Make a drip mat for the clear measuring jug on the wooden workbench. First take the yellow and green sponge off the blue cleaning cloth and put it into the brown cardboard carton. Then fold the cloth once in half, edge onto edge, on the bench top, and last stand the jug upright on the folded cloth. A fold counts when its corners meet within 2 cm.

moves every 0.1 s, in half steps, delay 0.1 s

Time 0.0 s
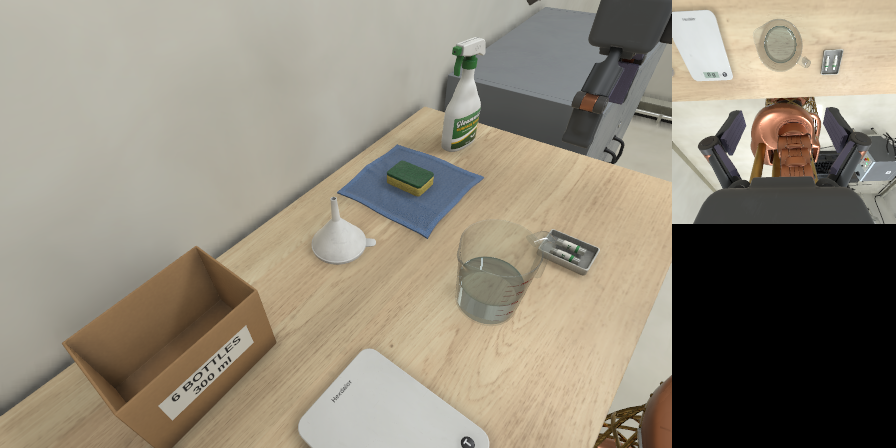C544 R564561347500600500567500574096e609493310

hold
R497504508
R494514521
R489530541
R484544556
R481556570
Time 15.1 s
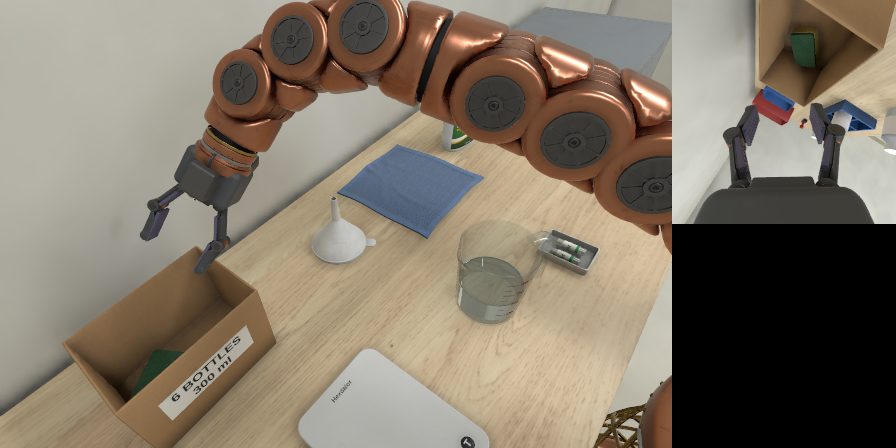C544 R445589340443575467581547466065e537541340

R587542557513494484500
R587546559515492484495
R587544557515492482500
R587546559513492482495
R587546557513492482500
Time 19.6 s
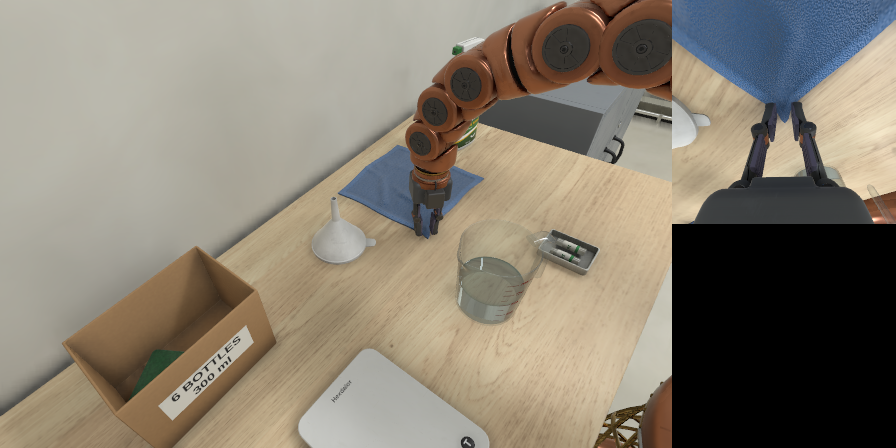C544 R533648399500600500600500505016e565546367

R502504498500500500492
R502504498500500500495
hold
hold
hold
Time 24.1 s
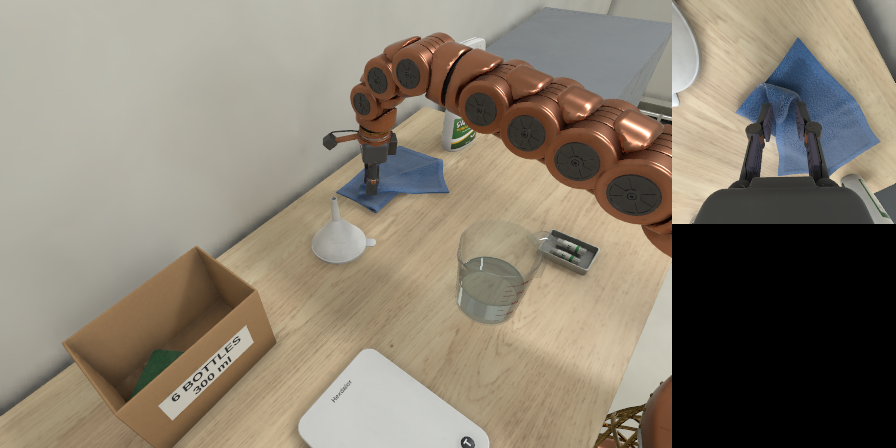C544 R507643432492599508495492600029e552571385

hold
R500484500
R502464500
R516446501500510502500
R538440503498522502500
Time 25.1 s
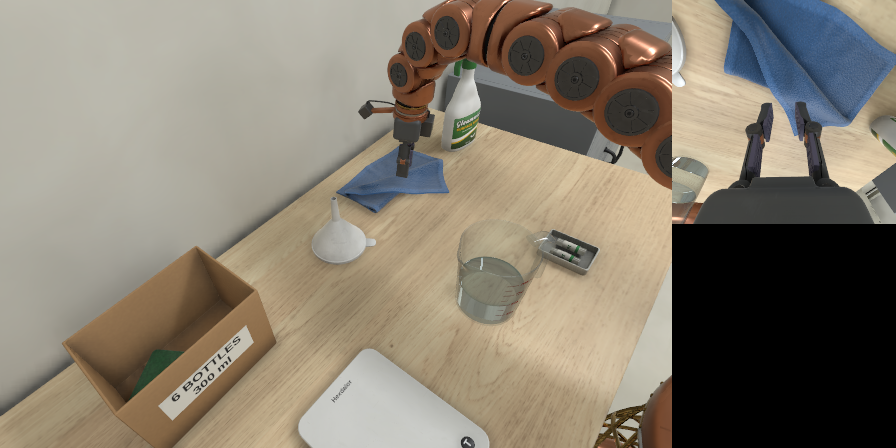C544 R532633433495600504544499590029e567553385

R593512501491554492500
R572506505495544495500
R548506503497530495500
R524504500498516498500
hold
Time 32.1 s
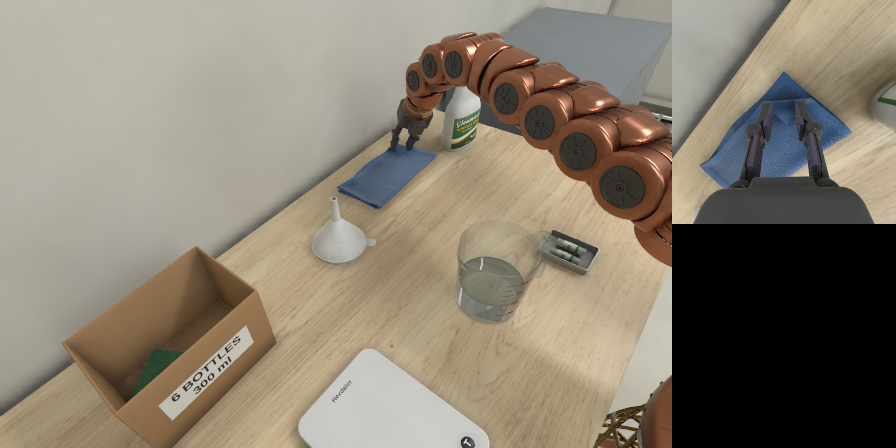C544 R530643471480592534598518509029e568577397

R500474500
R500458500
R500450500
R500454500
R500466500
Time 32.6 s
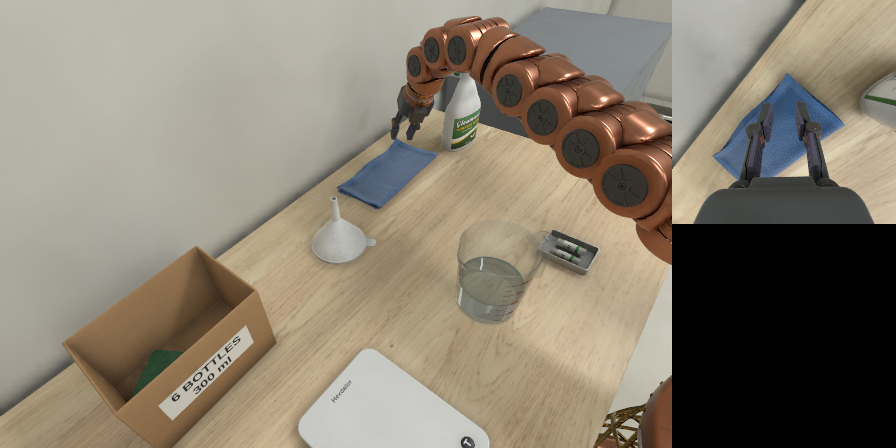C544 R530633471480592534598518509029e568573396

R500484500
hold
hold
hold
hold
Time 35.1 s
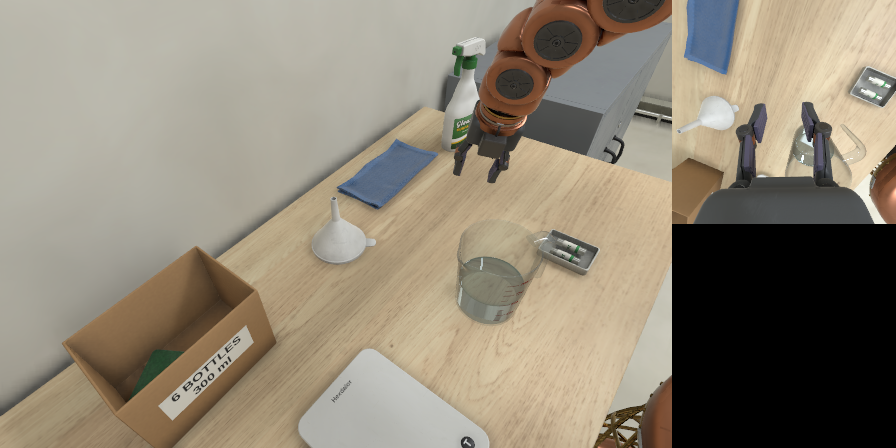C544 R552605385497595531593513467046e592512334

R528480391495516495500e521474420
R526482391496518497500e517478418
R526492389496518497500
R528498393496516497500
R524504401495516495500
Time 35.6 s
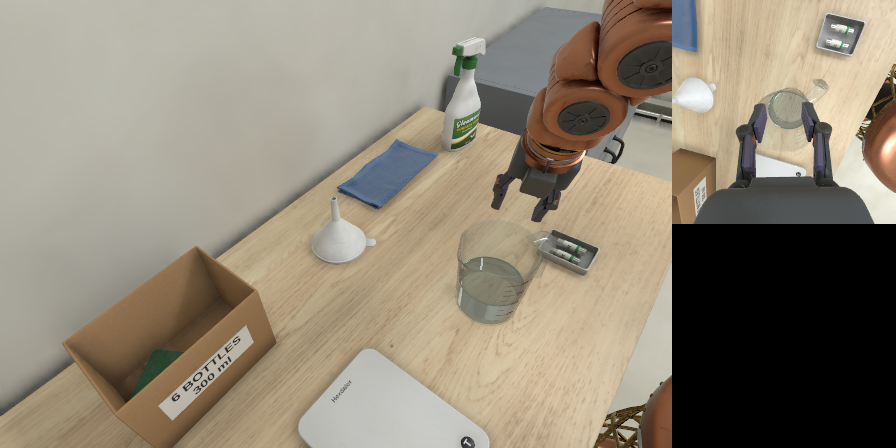C544 R560602356503595530588512454046e598507310

R522508415497514495500
R516506436496510497500
R509504461496506497500
R503502484
R499502496498502500500
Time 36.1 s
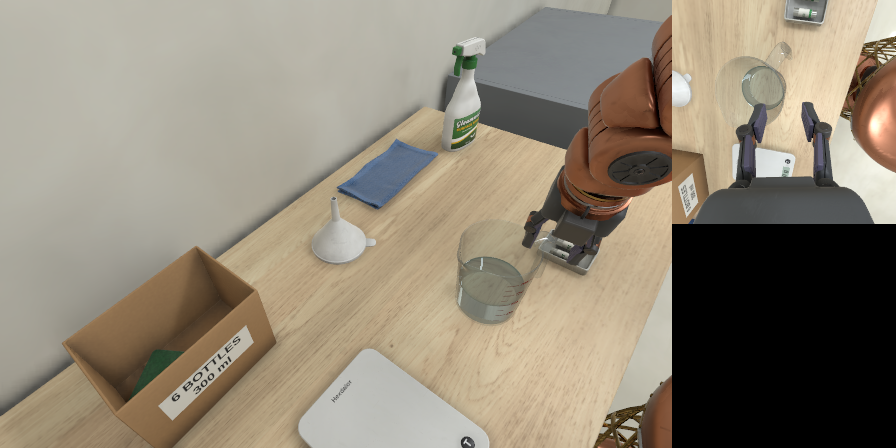C544 R564604342508596528584509447046e599507299

hold
hold
hold
hold
R497498518500498500497
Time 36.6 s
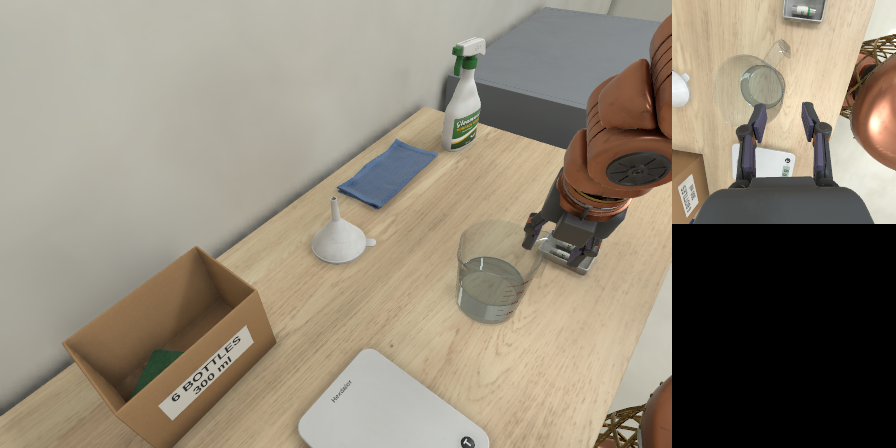C544 R563604342507596528584509447046e599507300

R491496537502496500493
R484494564502492498500
R479492584504490499494
R476494599504488501500e480504574
R475496605506486501493e483508580
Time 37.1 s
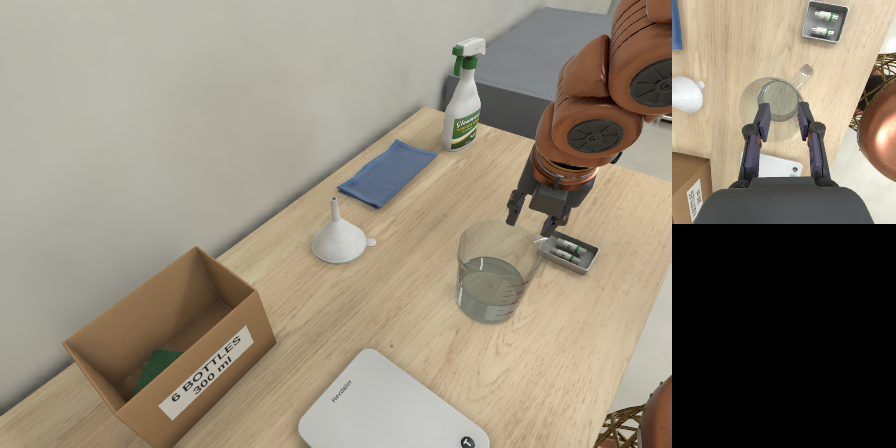C544 R559602359506595529588509453033e595508312

R473500613506486499500
R471504613506486499494
R474510611506486501500
R474516611508484501495
R474520609508484499500
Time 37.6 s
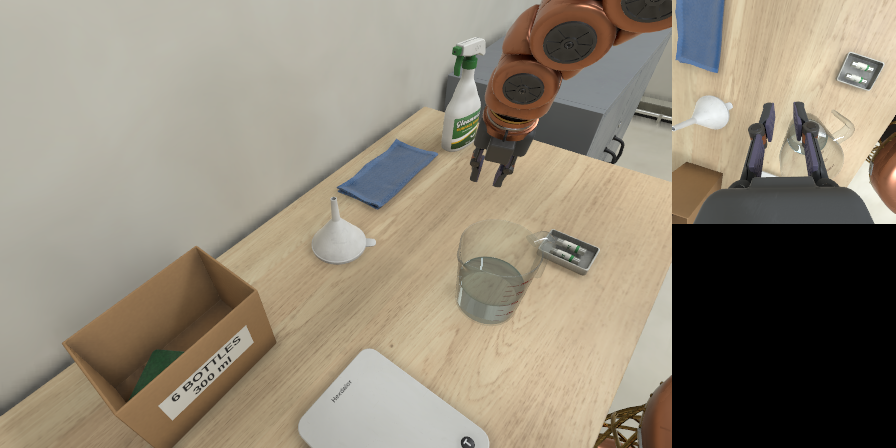C544 R552604388503594533593510465021e589513334

R472524609508486499496
R472528607508486499500
R474534607506486499497
R472536607508486499500
R472538607508486501497
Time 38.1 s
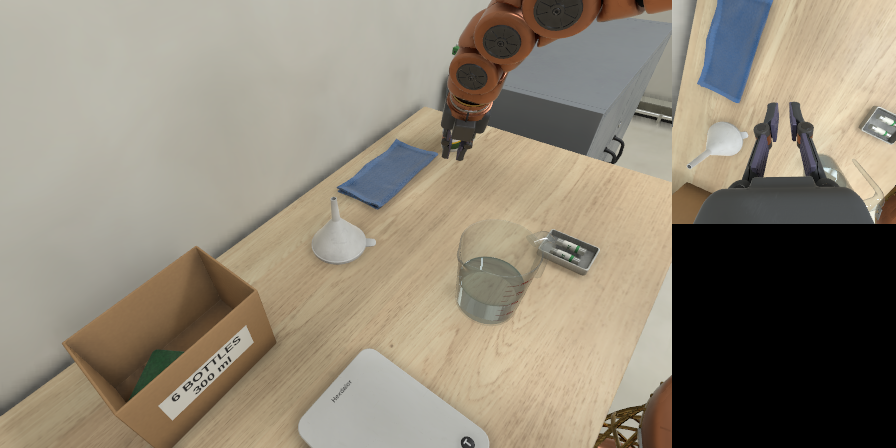C544 R545612416500593537597509476014e581524355

R473538605508486501500
R473538605508486499500
R473538603508486499500
R471536604508486499496
R472538607508486499500
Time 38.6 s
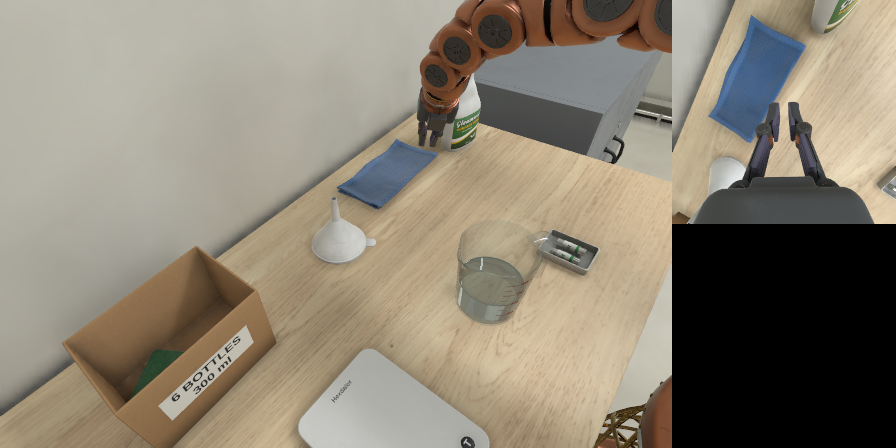C544 R538622444496591541599509488008e573541374

R473538605511488498500
R476534597511488498500
R476532589508488499500e477576557
R477532579508490499495e486572556
R484536566506492499500e493572550
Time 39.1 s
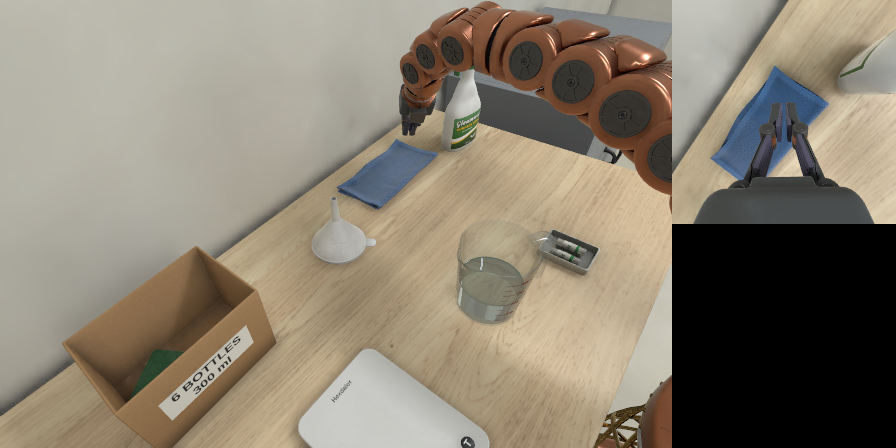C544 R532631469494589545600508498001e565562390

R481532558506492501500e498576544
R487536550508494503500e501568537
R490550535508496503500e504554523
R492548519
R495536515504500503500
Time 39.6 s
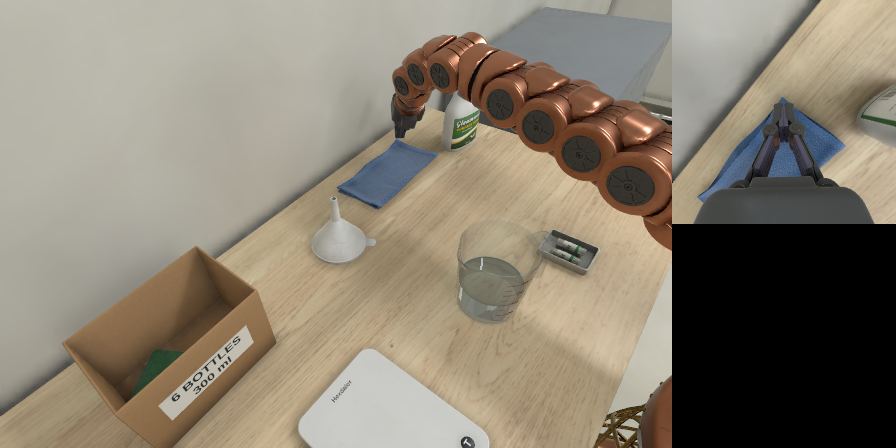C544 R529642480492587549600508503000e565580398

R496524511
R499520508
R499516504
hold
hold
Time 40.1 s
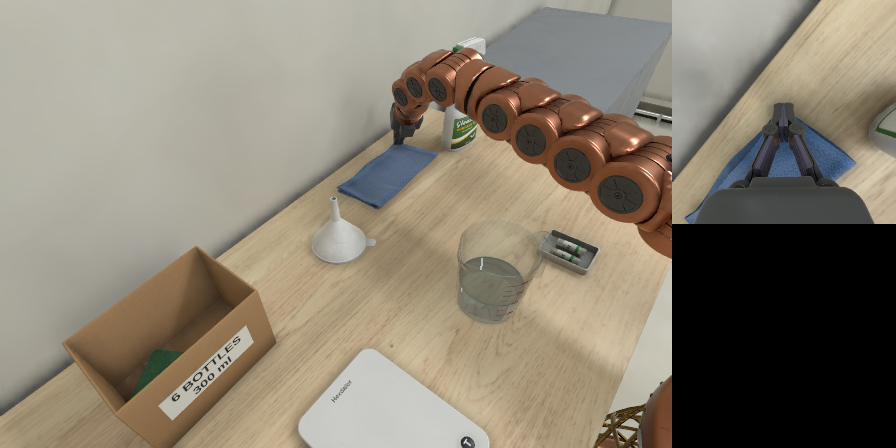C544 R529646482491586550600509503000e565585399

hold
hold
hold
hold
hold
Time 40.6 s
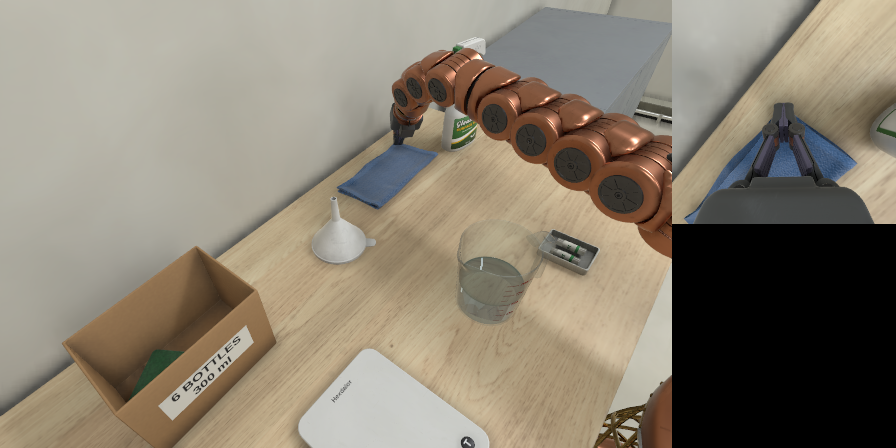C544 R529646482491586550600509503000e565585399

hold
R498488498500500500510
R499474496502500500511
R499456494
R501448494502498500512
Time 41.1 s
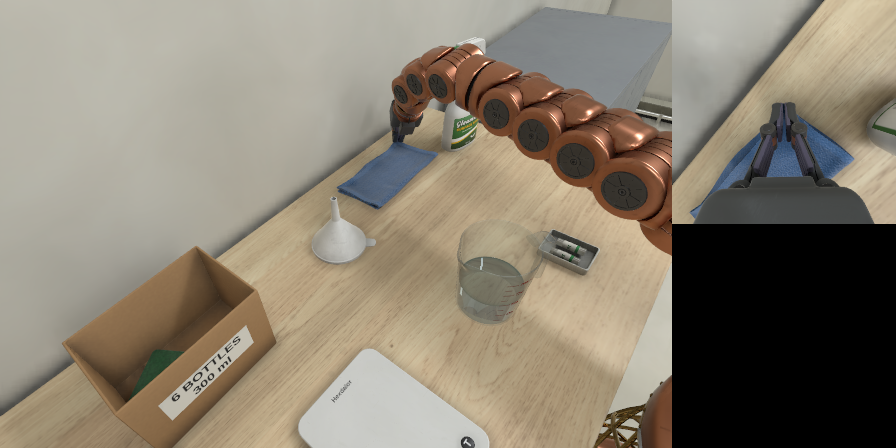C544 R529642481491586550600509503010e565580398

R499450496
R498464498
R498484500500500500500
R500494500
hold
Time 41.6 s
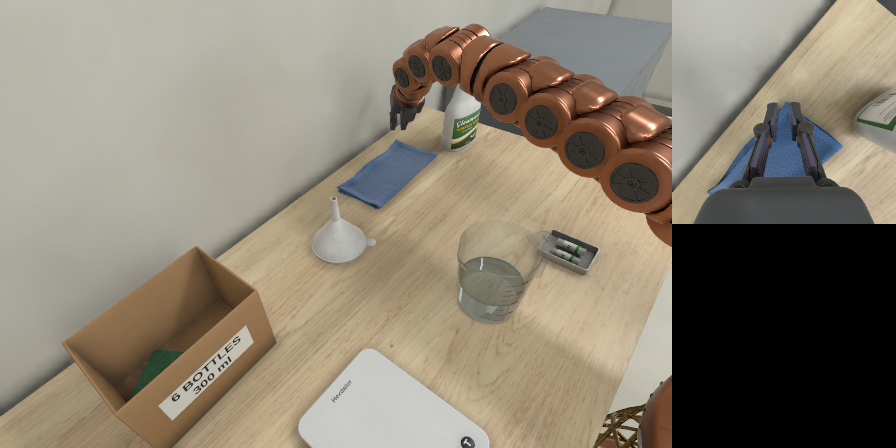C544 R528634480490585551599509504014e565575397

hold
hold
R503494484500502502503
R508488467498504502508
R514480448496506501500
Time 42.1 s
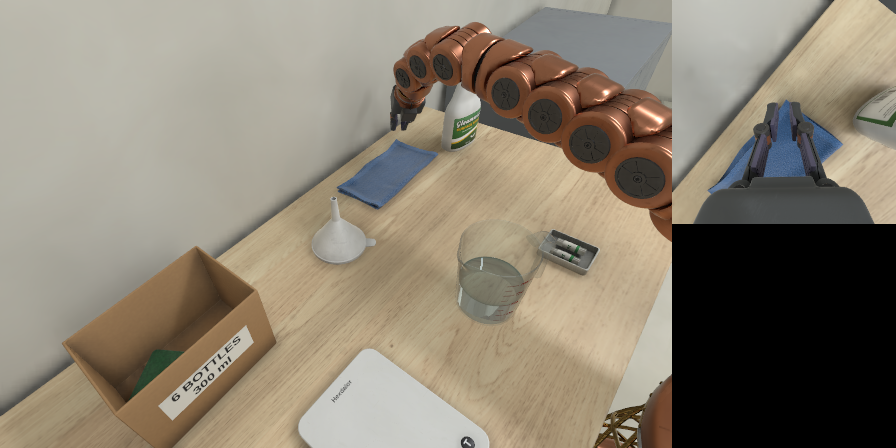C544 R529633477490585551599510502019e566569394

R516476436496508501509
R518470422496508501500
R522470413494510501500
R524468405492512501506
R525464399492512501500
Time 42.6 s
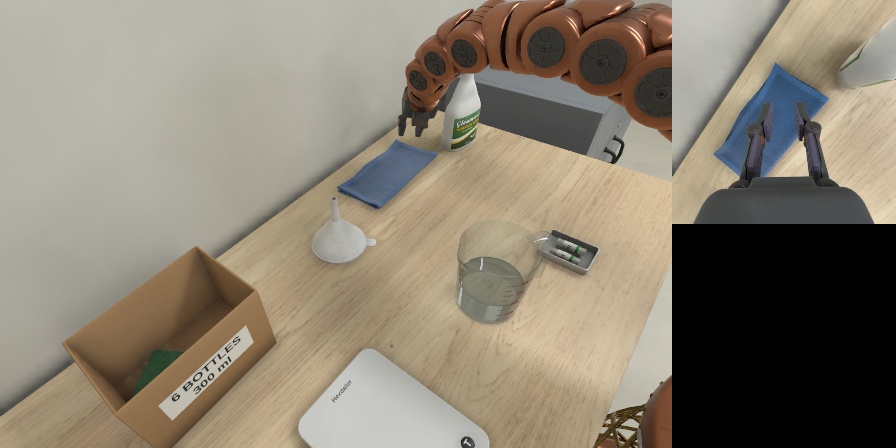C544 R534626456493587549599512494031e570548380

R525464397491512502507
R525466395490512500500
R525466395490512500505e520438433
R525466395492512501500
R525470395490514500503
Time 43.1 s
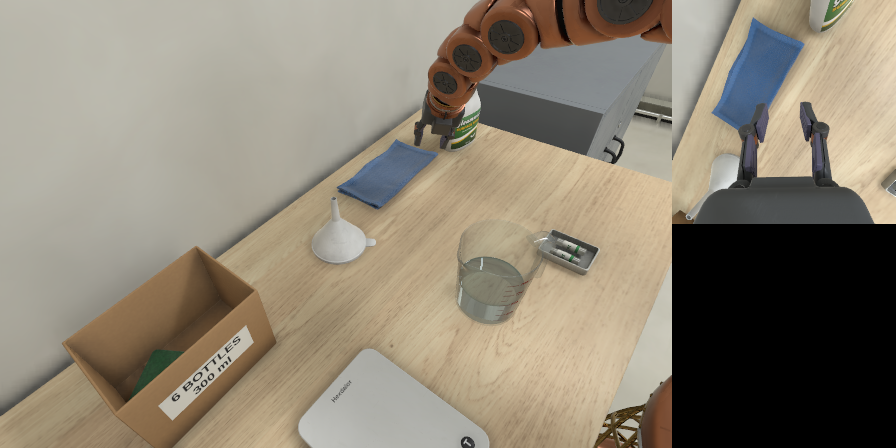C544 R542617429495590544598514483042e576530360

R523470396490514500500
R523472394492514501500
R526474393492514501500
R524474393492514501500
R526476393490514498500
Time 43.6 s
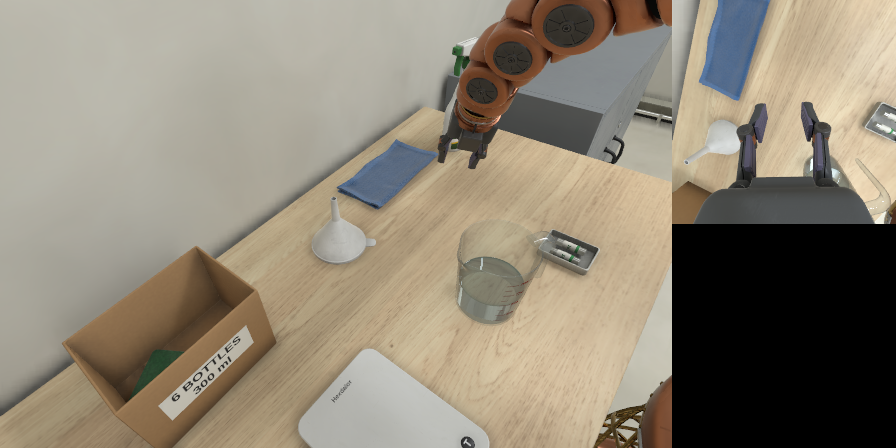C544 R549610401499592540595514471044e581518338

R524474393492512499500
R524476393492512499500
R526478391490514500500
R524480393492514501500
R524484391492514499500e528482424
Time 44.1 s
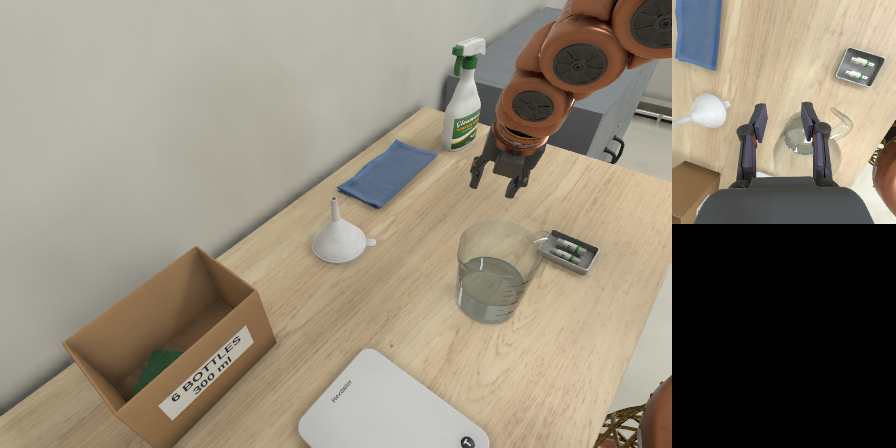C544 R556604373502594535590513459044e588511315

R524492391492514499500
R523498394492514499500
R520504400492514499500
R515506415492510499500
R512504437494508499500
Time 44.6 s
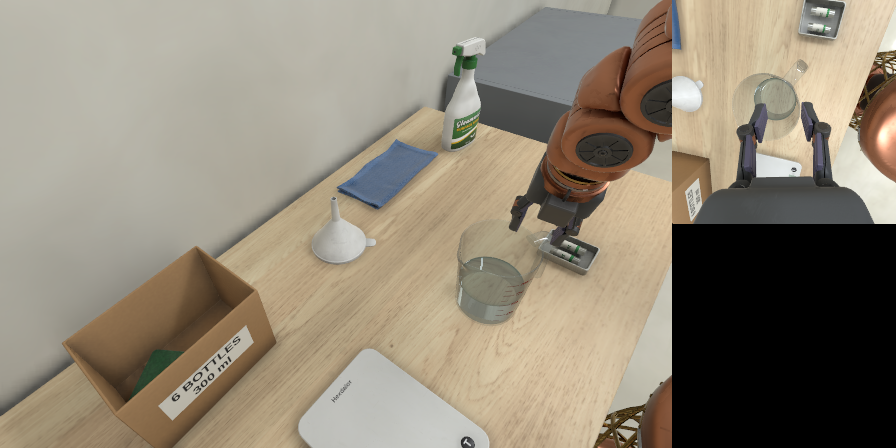C544 R562604347506595530585511449044e595509295

R507504461
hold
hold
hold
hold
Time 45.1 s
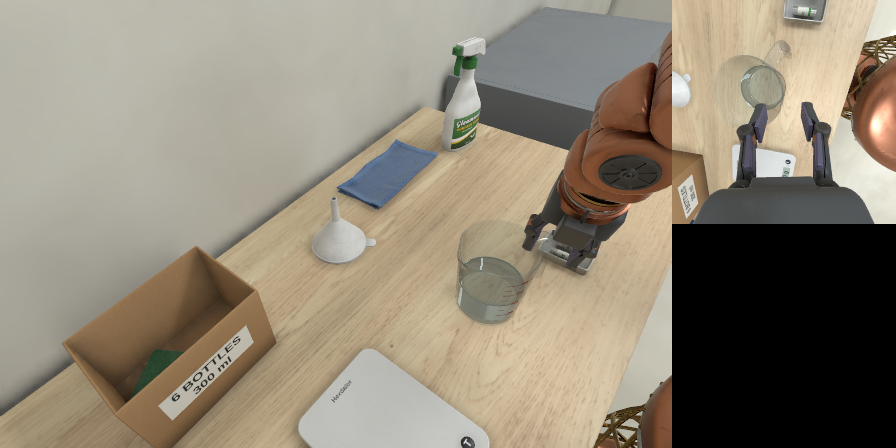C544 R563605342507596529584510447044e596509292

R500514502498500500500
R501528506498500500497
R502544511
R502554513500500500495
R501556514
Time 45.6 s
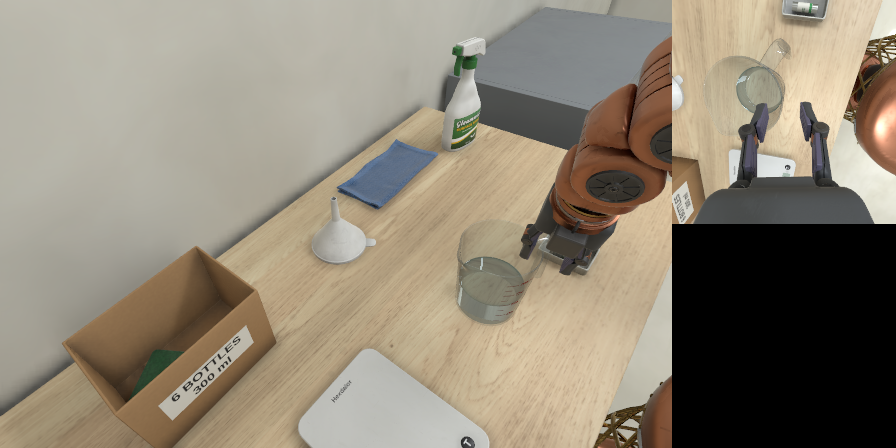C544 R564613343508596527584508447039e592513295

R503550515500500500497
R504540513
R504532509
R501520504
hold
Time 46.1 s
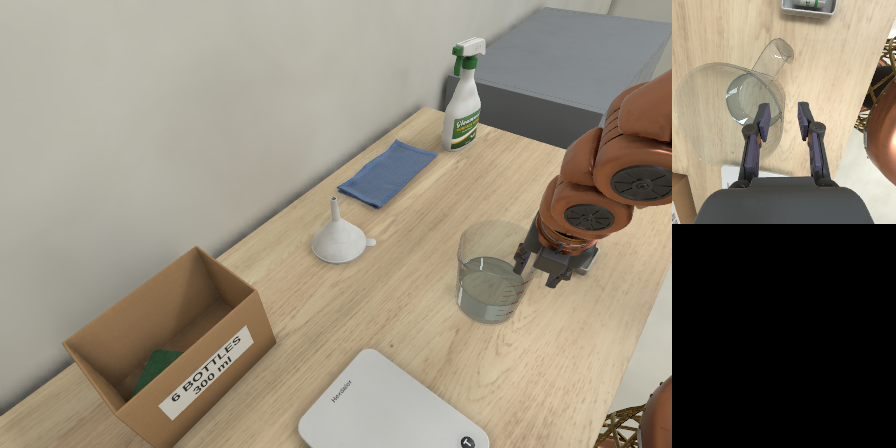C544 R564623346508596527584508447036e586518299

R502500500
R502498500500500500464
hold
hold
hold
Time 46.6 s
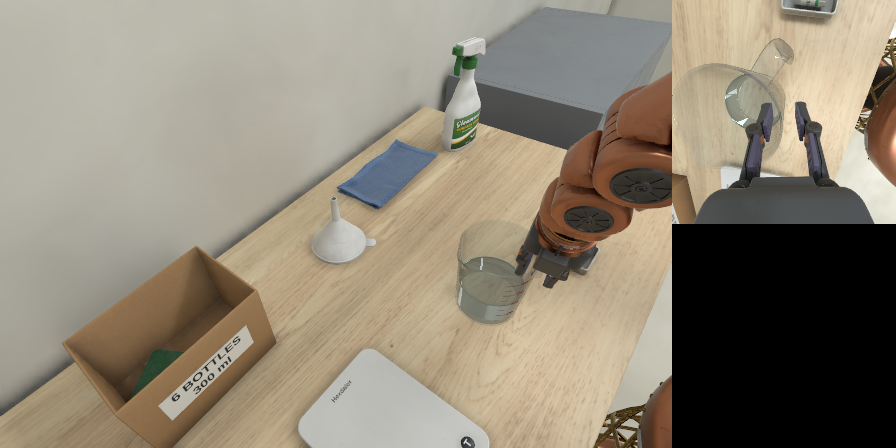C544 R565623346508596527584508447021e587518299

hold
hold
hold
hold
hold
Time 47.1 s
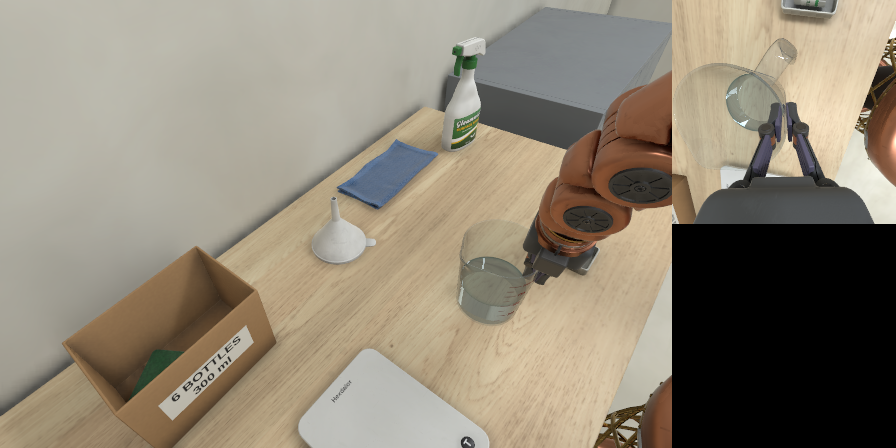C544 R564623346508596527584508447005e586518300

hold
R500498500
R500486500
R500472502
R498462502
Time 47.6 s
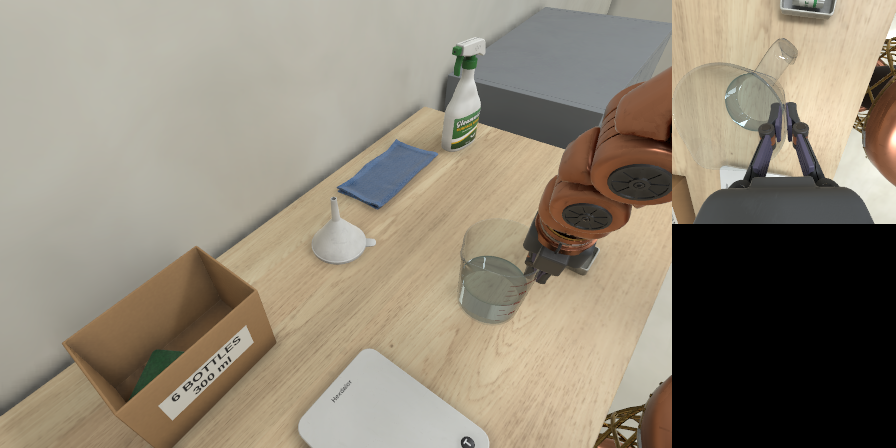C544 R565621346509596527584507446005e587517299

R498460500e523478496
R500472498e517484497
R500486500
hold
hold
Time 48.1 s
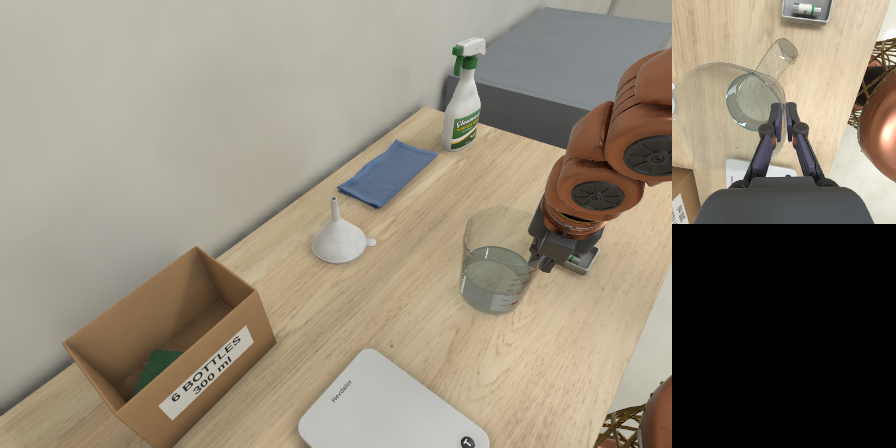C544 R565616346509596527584507446005e590514299

hold
R493496515
R490494531
R482494552503500505500
R480492565
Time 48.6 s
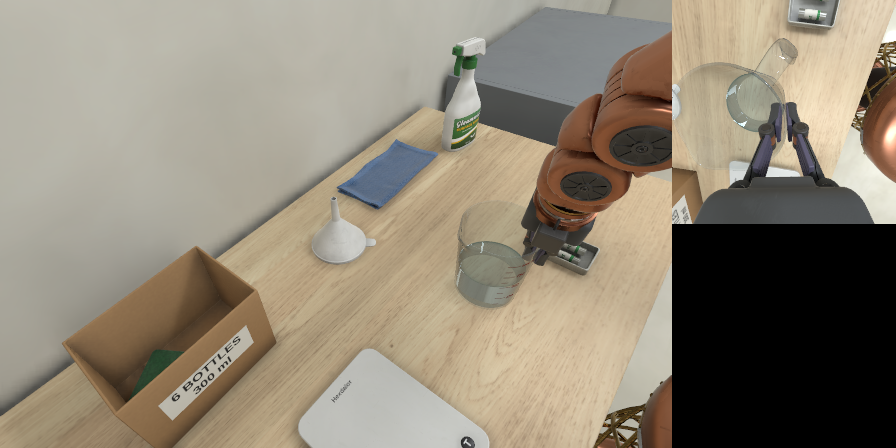C544 R562615352508596527584508446005e588514304

R475494581
R473494593
R468490598
R470492598
R468490598
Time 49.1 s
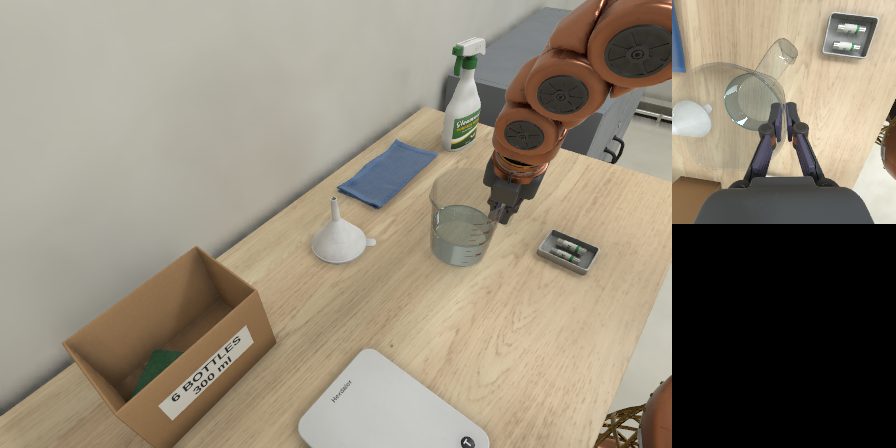C544 R555614376508596527584508446005e581516323

R470492598
R468492598
R468492598
R470492598
R470492598
